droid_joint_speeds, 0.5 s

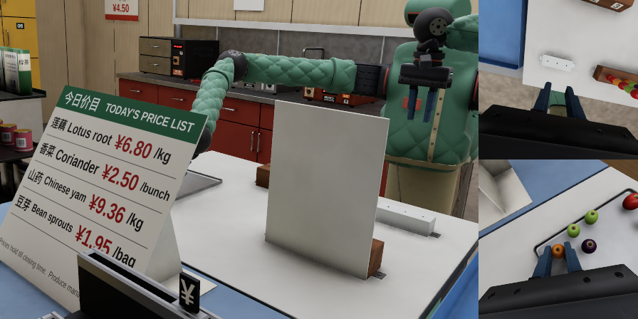R joints 99 51 -118 77 53 -50 -102, 1025 -562 25, 62 -35 -71, -49 -87 0, 24. L joints 107 34 -90 102 -74 96 -120, 745 58 289, 0 0 -100, -16 -99 0, 28. Torso joints 610. Base. Camera 1923 207 476, -84 -46 -28, -49 87 5

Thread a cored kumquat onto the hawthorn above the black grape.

[0.16, 0.08, 0.03, 0.21, 0.04, -0.17, -0.04, 0.81, 0.00, 0.00, 0.00, 0.01, 0.00, 0.00, 0.00, 0.75, 0.003, 0.000, 0.000, 0.000]
